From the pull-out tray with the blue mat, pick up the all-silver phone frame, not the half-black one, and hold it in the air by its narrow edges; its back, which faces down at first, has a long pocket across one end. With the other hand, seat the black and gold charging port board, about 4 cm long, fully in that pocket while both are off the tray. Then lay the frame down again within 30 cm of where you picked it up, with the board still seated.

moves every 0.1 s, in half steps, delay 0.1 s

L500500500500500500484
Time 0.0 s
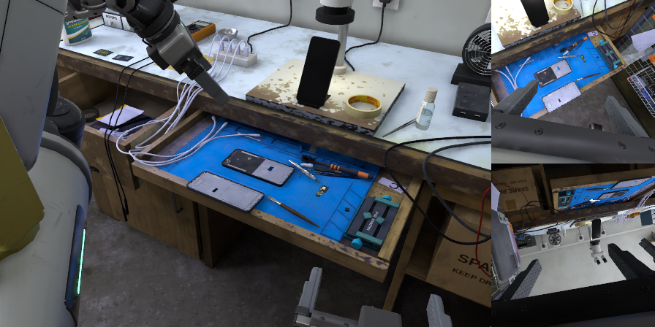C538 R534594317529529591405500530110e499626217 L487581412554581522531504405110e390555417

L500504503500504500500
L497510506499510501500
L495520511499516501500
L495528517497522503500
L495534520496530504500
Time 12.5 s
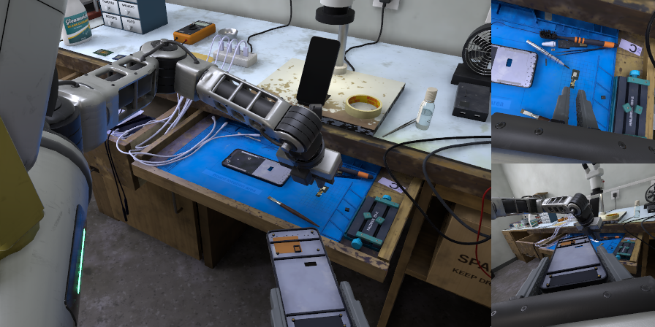C538 R519608327489503599599500511076e490630214 L537638414527587542584500445012e461580429

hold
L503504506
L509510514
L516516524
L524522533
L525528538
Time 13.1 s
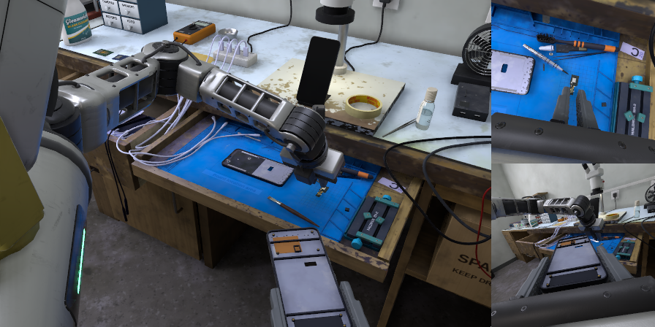C538 R520608327489503599599500511076e490630214 L539641418527587542584500445012e462580429

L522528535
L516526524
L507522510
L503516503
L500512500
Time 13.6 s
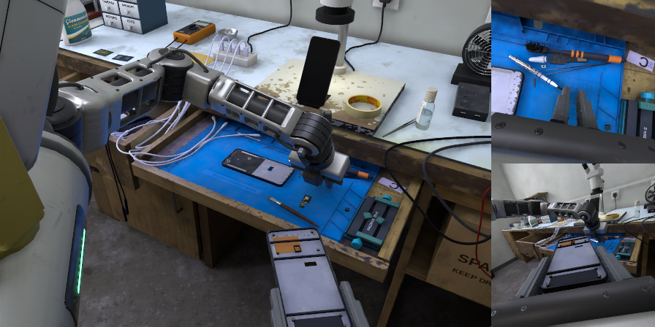C538 R520608327489503599599500511076e490630214 L544648425527587542584500445012e464583428

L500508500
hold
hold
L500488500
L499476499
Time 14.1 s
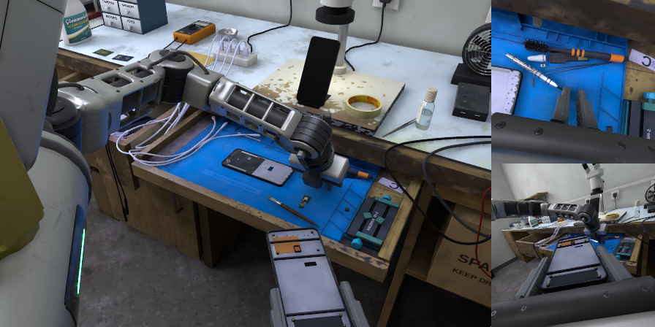C538 R520608327489503599599500511076e490630214 L544649425527587542584500445012e464584428

L493464487
L482462475
L478466465
L475476462
L478484468e499490501
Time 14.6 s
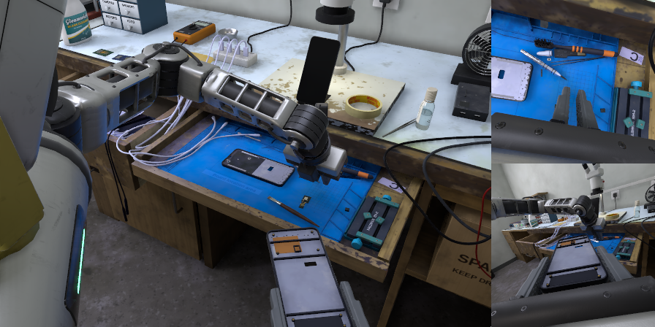C538 R519608327489503599599500511076e490630214 L540640418528587542584500445012e462581429

L485490478e503488500
L494494489e499496501
hold
hold
hold
L488500489500496500500
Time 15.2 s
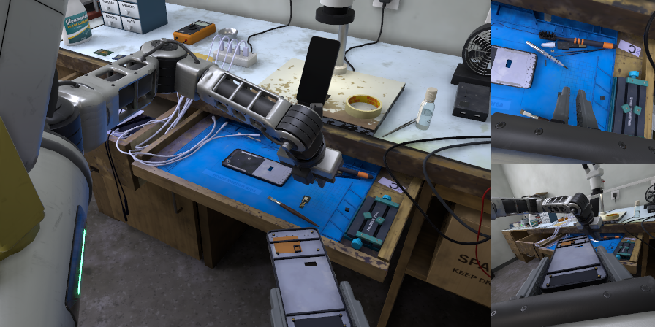C538 R520608327489503599599500511076e490630214 L537638414527587542584500445012e461580429

L474500478500490500500
L462500470500486500500
L458500466500484500500
L464500468500486500500
L474502478500490500500
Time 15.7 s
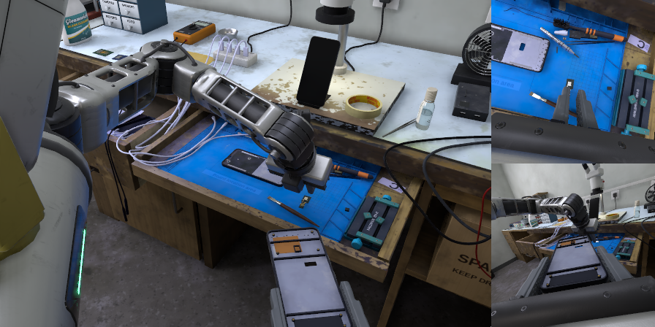C538 R520608327489503599599500511076e490630214 L529638408524587544589500453012e461580429

L486502489
hold
hold
hold
L507506510
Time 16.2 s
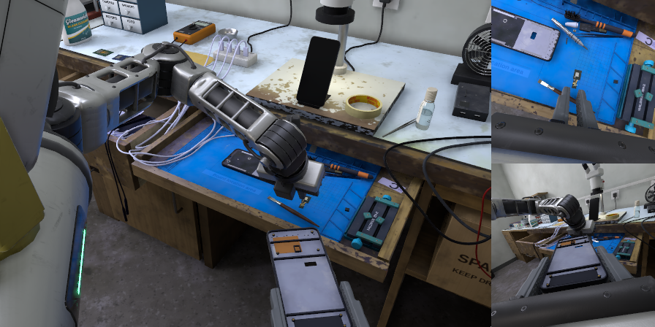C538 R520608327489503599599500511076e490630214 L526638405522587545591500457012e461581429

L513514521
L519522532
L522526538
L521528539
L518528533
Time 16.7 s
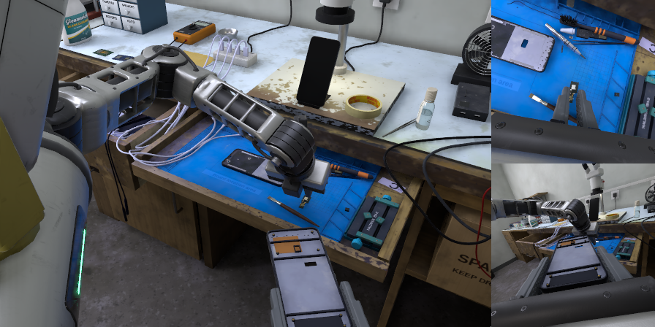C538 R520608327489503599599500511076e490630214 L530643413521587545591500457012e461582429

L512524519
L504520504
L500516500500500500500
L500510500
hold
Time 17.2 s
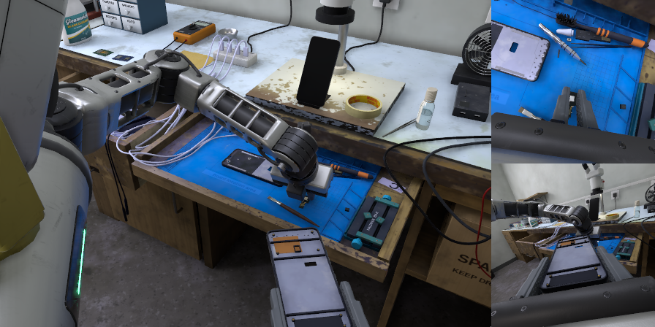C538 R520608327489503599599500511076e490630214 L532649416521587545591500458012e461584429

hold
L500502500500500500497
hold
L500504500500500500497
hold
hold
